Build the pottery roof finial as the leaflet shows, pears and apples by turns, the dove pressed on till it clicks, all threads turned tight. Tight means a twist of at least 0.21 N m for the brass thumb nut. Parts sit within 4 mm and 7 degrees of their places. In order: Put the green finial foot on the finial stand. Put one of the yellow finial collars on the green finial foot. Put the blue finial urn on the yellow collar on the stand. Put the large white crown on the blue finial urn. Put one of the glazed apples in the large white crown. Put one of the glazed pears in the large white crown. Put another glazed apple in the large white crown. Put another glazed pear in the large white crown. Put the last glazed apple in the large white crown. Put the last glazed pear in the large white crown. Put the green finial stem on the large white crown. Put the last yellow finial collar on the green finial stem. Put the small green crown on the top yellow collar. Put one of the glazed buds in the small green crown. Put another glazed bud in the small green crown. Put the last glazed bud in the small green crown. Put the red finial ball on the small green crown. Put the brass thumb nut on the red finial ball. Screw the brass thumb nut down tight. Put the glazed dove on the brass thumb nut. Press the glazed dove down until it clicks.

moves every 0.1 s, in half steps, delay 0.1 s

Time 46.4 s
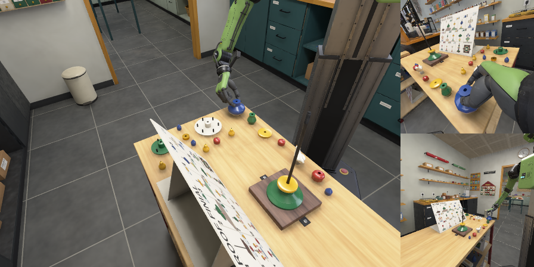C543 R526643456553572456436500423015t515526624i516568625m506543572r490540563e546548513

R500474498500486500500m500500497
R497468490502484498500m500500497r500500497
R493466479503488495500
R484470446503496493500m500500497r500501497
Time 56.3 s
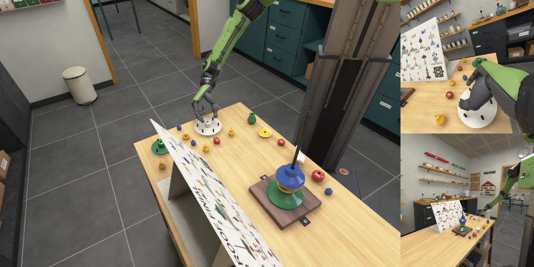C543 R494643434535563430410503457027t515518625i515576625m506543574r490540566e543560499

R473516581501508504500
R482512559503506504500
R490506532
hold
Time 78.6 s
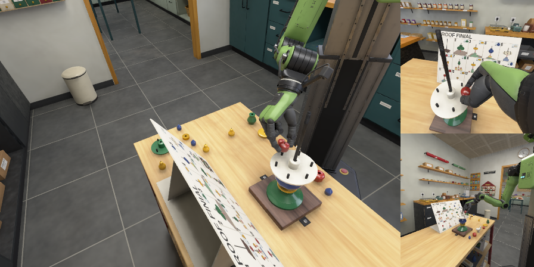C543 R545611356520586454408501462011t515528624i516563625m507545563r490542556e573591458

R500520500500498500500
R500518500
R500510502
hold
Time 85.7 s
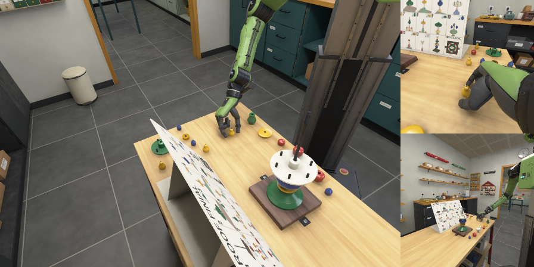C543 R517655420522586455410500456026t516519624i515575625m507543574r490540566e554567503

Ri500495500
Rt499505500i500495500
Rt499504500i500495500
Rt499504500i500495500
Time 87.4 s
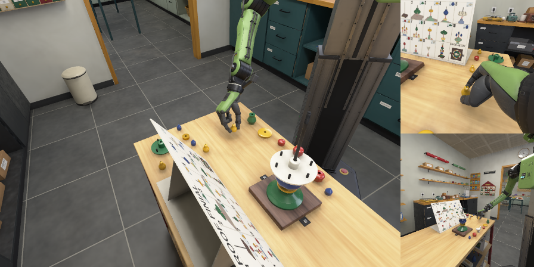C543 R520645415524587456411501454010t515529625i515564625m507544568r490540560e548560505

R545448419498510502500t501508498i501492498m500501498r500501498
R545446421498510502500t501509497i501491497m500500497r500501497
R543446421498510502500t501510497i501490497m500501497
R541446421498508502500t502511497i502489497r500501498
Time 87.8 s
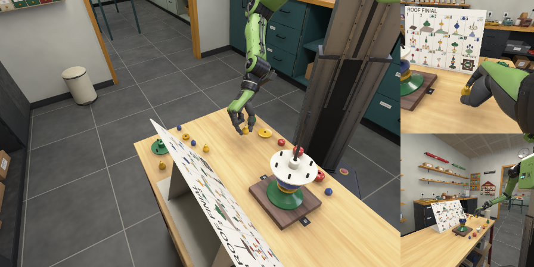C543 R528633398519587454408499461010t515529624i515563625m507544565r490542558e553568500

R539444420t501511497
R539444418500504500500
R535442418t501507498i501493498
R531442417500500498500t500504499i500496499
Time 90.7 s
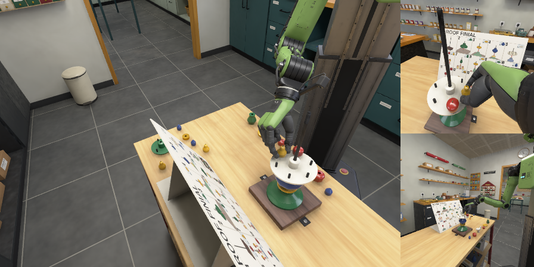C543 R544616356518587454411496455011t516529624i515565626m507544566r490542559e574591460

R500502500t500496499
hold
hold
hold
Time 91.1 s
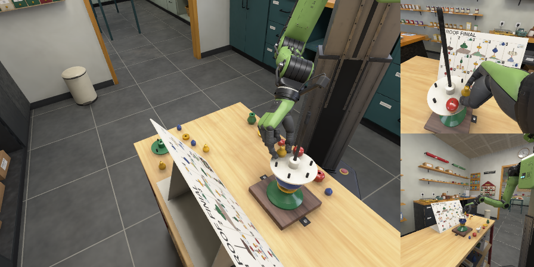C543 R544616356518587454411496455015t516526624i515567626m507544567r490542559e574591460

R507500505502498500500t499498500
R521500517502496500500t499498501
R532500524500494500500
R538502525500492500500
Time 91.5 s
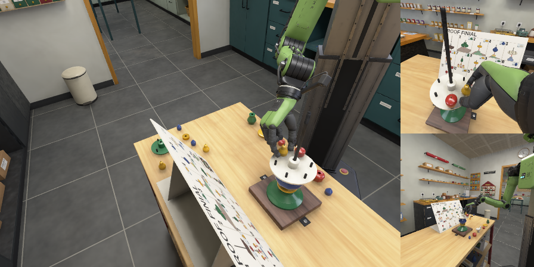C543 R547616358519587456411496454018t516524624i515568626m507544567r490542559e575591462

R541500516500490500500t500501500i500500499
R542502508500490500500t500502500
R531490502i499500499
R514468502
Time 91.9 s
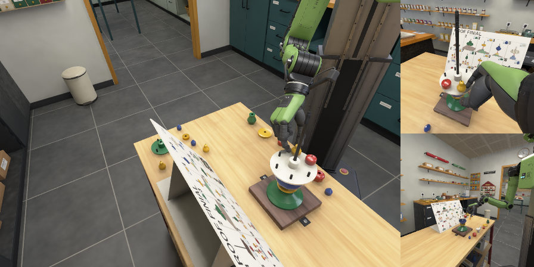C543 R555616362522587457415496448017t516524624i515568625m507544567r490542559e581592466

R500454502500506498500
R492458503501510494500i500501501m500500501r500499501
R476474516503518492500m500500502r500499504
R445496536503526493500r500499505
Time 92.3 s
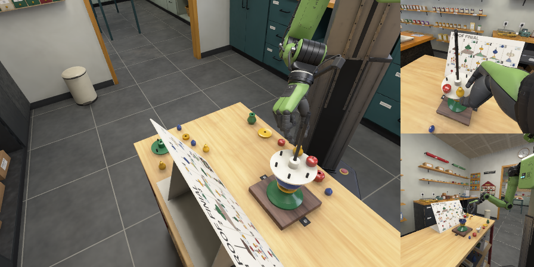C543 R555608362522587456412498453017t516525624i515569625m507544567r490541560e580592465

R422516548504530497500t499500500m499500502r500499505
R410528551502530500500m499500502
R410534547500526500500
R409536543500524502500m500500502r500500501
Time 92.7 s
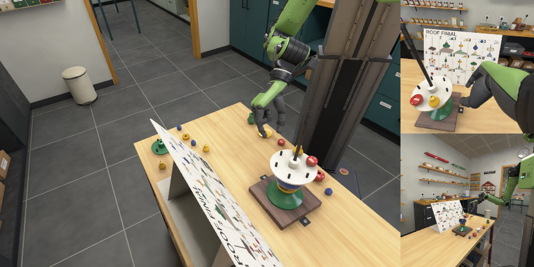C543 R538611372515587453404501472017t515525624i515570626m506543569r490540565e566587472

R409538541500524502500m500500502
R409540543500522502500m500500502
R409542543500520502500m500500502
R409542541500520502500m500500502
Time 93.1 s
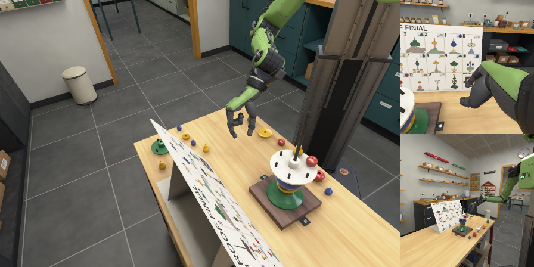C543 R519620381506587452401500488017t515525624i515570626m506543571r490540566e554579480

R409542541500522500500m500500502
R411542541500520500500m500500502
R411542539500520502500m500501502
R409544539500520500500
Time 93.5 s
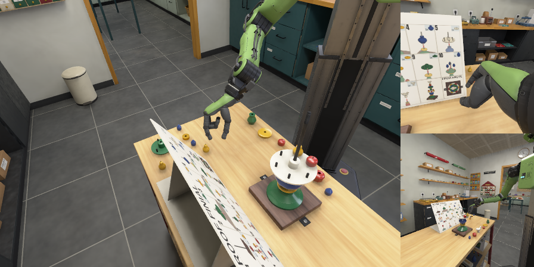C543 R500630390499587451400500503017t515525624i515570626m506543574r490540566e548574483

R409544539498520500500
R411542541498518500500
R423536537498516500500
R438528531500514500500
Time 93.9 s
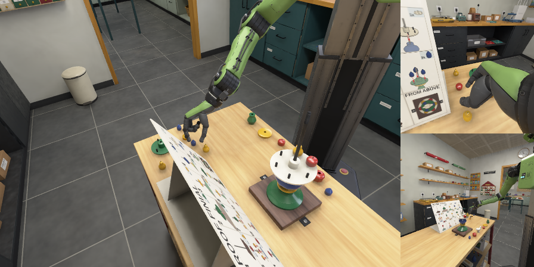C543 R481640398492587451401500517017t515525624i515570626m506544575r490540566e545573479

R458516520500510500500
R481506507
hold
hold
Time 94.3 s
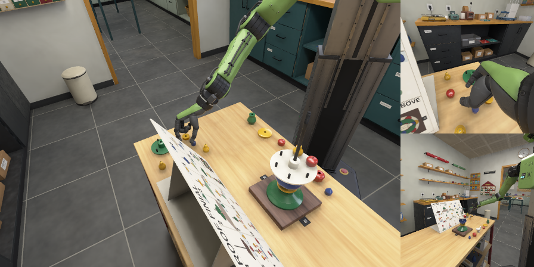C543 R474643402489586451403500523017t515525624i515570626m506544575r490540566e543573475

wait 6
R500498500
hold
hold
hold
R494506485500498500500t500493500i500506500
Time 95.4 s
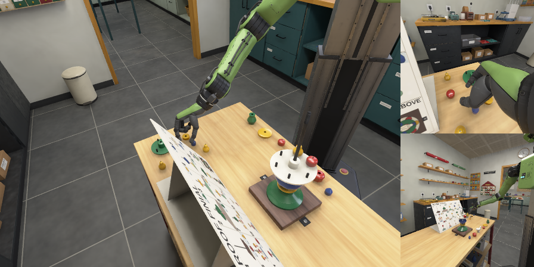C543 R474643402489586451403500523017t515525624i515570626m506544575r490540566e543573475

R488514469500496500500
R487520464500496500500
R487522465500494500500
R488524471500494500500
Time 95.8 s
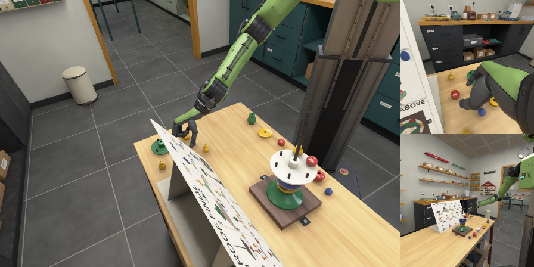C543 R472646397490586451402500521026t515519625i515575626m506544575r490540566e544575468

R490524475500494500500
R493522483
R494518487500496500500
R496516488
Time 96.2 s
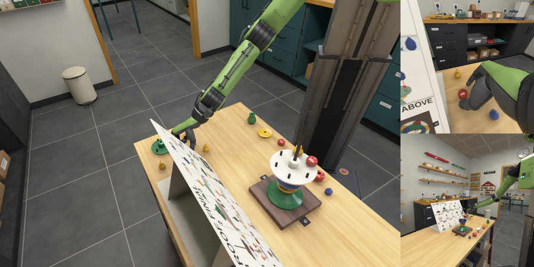C543 R470651391492586450401500517027t515518624i515575626m506544575r490540566e545577458

R499512490500496500500
R499506494
R500502498
hold
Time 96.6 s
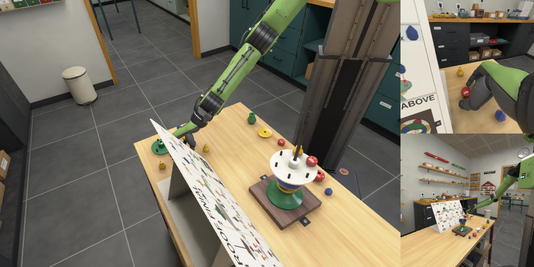C543 R469654389493586450401500514027t515518624i515575626m506544575r490540566e545577453

hold
Rt500505500i500494500
Rt500506500i500493500
Rt500506500i500493500
Rt500505500i500492500
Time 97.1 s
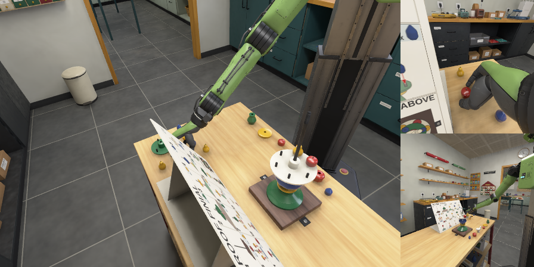C543 R469654389493586450401500514021t515521625i515571626m506544575r490540566e545577452

Rt500504500i500493500
Rt500504500i501492499
Rt500505500
Rt500504499i501494498m500500499
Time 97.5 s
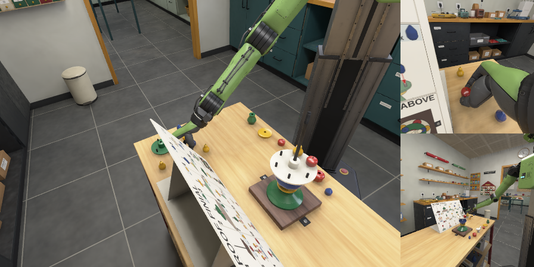C543 R469654389493586450401500514013t515526625i515564626m506544575r490540566e545577452

Rt501509497i501491497m500500497r500500498
Rt501512496i502487496r500500497
R500496500t501513497m500500497
R500484500500502500500t501512497m500500497r500500497
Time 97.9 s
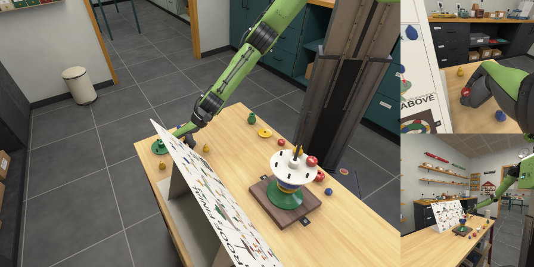C543 R469654389493586450401500514012t515526624i516562625m506544572r490540564e545577452

R500466500500504500500i501489497m500500497r500500497
R505450503500504502500m500500497
R513440508501500504500m500500497r500500497
R535436517499496504500
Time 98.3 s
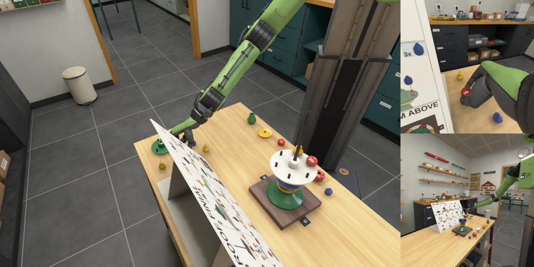C543 R469648389491586451401499516011t515527624i515562626m506544569r490540561e544576459

R555434518499492504500m500500497r500501497
R576442509498488502500
R590452495500488498500m500500497r500501498
R596460480500486498500
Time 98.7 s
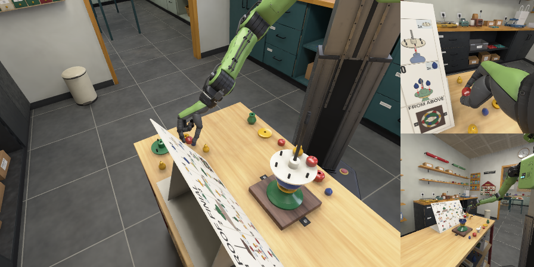C543 R480634393491586450401496511011t515527624i515562626m507544566r490541558e543572476

R594464468500484498500
R594466462499484496500m500501498r500501499
R593466460501484496500
R593466456502482498500
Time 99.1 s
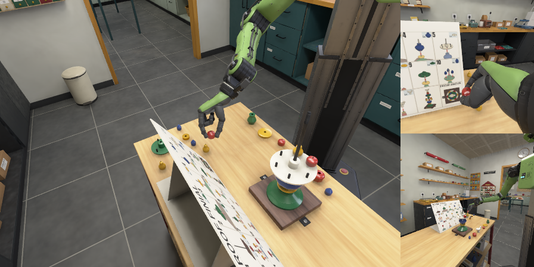C543 R500625387498586449400498501011t515527624i515562626m507545563r490542556e546572482

R590466453500482498500
R586464449500480498500
R585464447500480498500
R585462445500480498500
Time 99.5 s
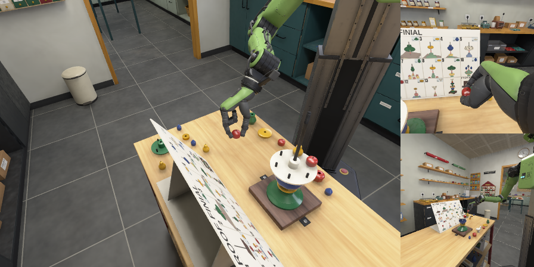C543 R518617377505586450401499488012t515527624i515562626m507545562r490543556e553579478

R583464444500478498500
R580472438500476498500
R575482433500476498500
R557492443500480500500
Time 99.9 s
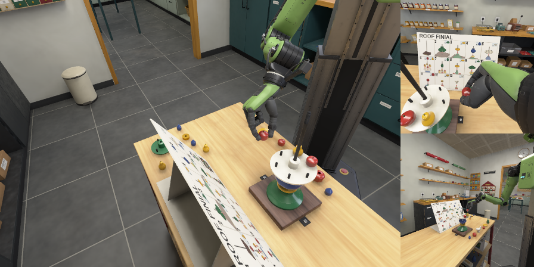C543 R536610366514586452404500473012t515527624i515562626m507545562r490543556e565587467

R537502460500484502500
R518504481500490502500
R505502493
R502500500
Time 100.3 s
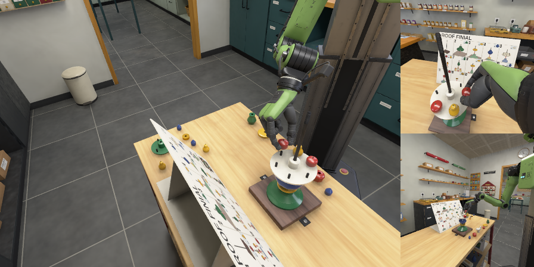C543 R545609357519587454408500461012t515527624i515562626m507545562r490543556e573591458

R502500500
hold
R499508496500500498500
R499516494
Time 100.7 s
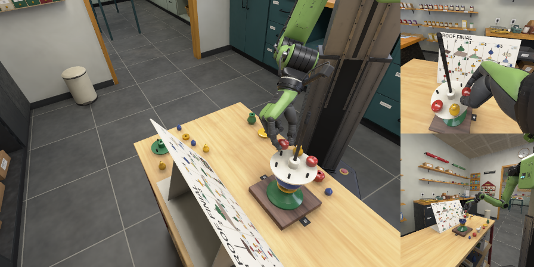C543 R545609357519587454408500461012t515527624i515562626m507545562r490543556e573591458

R499520494500500498500
R500520498
R500520500
R500518502
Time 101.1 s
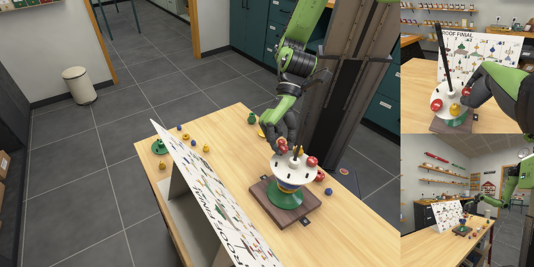C543 R545613355520586454408501461012t515527624i515562626m507545562r490543556e574591458

R500510500
R500504500500500500500
hold
hold
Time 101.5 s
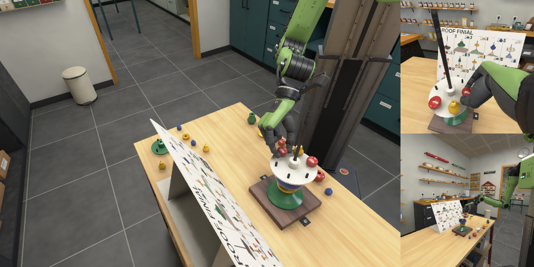C543 R545615356521586454408501461012t515527624i515562626m507545562r490543556e574591459

Rt501506499i501494499
Rt500499500i500499500
Rt500498500i500501500
Rt500497500i500503500
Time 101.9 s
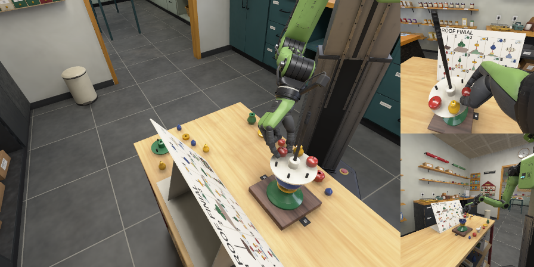C543 R545615356521586454408501461013t515526624i515563626m507545562r490543556e574591459

Rt500497500i500504500
Rt500497500i500504500
Rt500499500i500505499m500499504r500499504
Rt500501500m500499506r500499505
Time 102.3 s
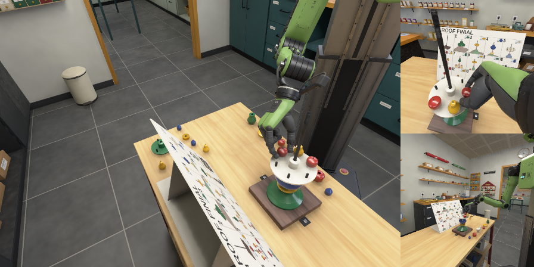C543 R545615356521586454408501461019t515523624i515567626m507545562r490542556e574591459

R500500500r500499505
Rm500500506r500499506
R507500507500498500500m500500506r500499505
R519498518500496500500
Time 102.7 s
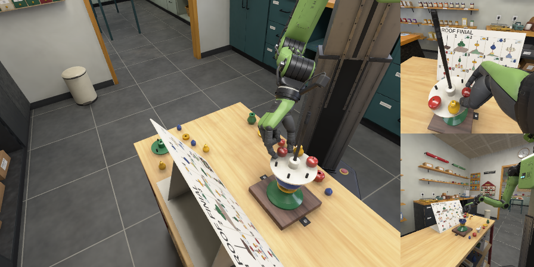C543 R545615356521586454408501461018t515524624i515570625m507544570r490541563e574591459

R528496524500494500500r500500502
R536496523500492500500m499500501
R539500519500492500500
R540502510500490500500
